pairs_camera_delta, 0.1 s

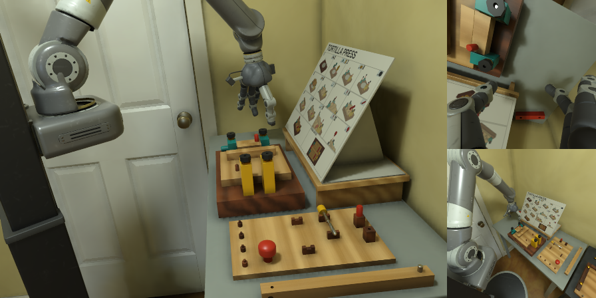R 129 -116 1146, 19 90 40, -34 -32 88, 99, tips 0 -62 177, 30 118 162, 0 60 179, -30 123 159. Base. Camera 461, -11 -93 -36

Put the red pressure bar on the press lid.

position x=+1 y=-9 z=+59 rotation rx=+0.5 ry=-0.2 rz=-2.3 grip=+50 thumb thumb_x=+0 thumb_y=-28 thumb_z=-1 index index_x=+0 index_y=+7 index_z=-6 middle middle_x=+0 middle_y=+27 middle_z=-1 ring ring_x=+0 ring_y=+1 ring_z=-2 | base forward=+0 left=+0 turn_left=+0.0
